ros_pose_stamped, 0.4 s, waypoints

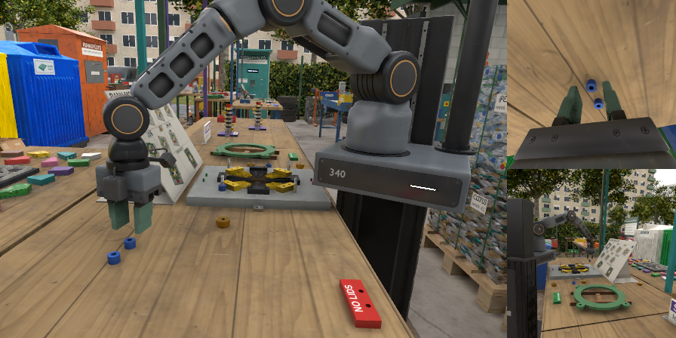R 521 -314 47, 0 -1 -100, -26 96 -1, 36. Base. Camera 884 152 302, -83 -49 -26, -52 85 3
pose: {position: {x: 0.5209, y: -0.3139, z: 0.0473}, orientation: {x: -0.134, y: 0.991, z: -0.004, w: 0.000}}
gripper: {position: 0.0357}
base: {forward: 0.0000, left: 0.0000, turn_left: 0.000}

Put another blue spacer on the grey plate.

pose: {position: {x: 0.5194, y: -0.3162, z: 0.0164}, orientation: {x: -0.133, y: 0.991, z: -0.004, w: 0.002}}
gripper: {position: 0.0364}
